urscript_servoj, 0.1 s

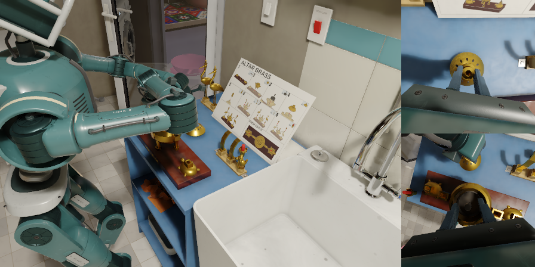R joints 95 7 -100 106 -108 67 59, 394 102 156, 27 27 -92, 71 -71 0, 45. L joints 56 40 -67 94 -129 80 49, 538 201 52, 31 0 -95, 0 -100 0, 26. Torso joints 426. Base. Camera 216 -840 786, 26 77 -59, 95 -31 2
servoj([1.6513, 0.1286, -1.7518, 1.8515, -1.8849, 1.1648, 1.0300]) # right
rq_move(151) # right
servoj([0.9834, 0.7004, -1.1711, 1.6449, -2.2468, 1.3890, 0.8625]) # left
rq_move(195) # left
set_torso([0.426])
set_base([0.000, 0.000, 0.0000])

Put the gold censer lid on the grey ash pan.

servoj([1.6620, 0.1309, -1.7407, 1.8554, -1.8713, 1.1733, 1.0268]) # right
servoj([0.9936, 0.7038, -1.1654, 1.6543, -2.2378, 1.4039, 0.8628]) # left
rq_move(252) # left
set_base([0.000, 0.000, 0.0001])
